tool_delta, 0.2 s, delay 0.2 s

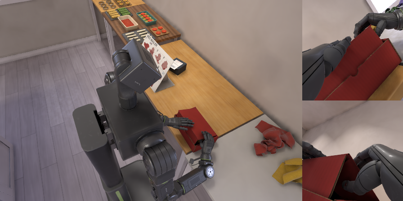R 309 943 530, -9 23 97, 31 -92 24, 22, tips 12 19 104, 18 55 105, 3 54 105, -10 53 102, -23 55 92. L 192 973 577, 49 87 -8, -87 48 -7, 25, tips 46 -87 63, 22 -120 82, 3 -129 85, -15 -122 82, -33 -103 72. Base. Camera 1884, 1 77 64, 100 -1 0

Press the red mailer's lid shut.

R501502475500500500494t503506500i500499500m500500500r500500500l500501500 L500500500500500500501t500500500i500500500m500499500r500500500l500500499 B500500500
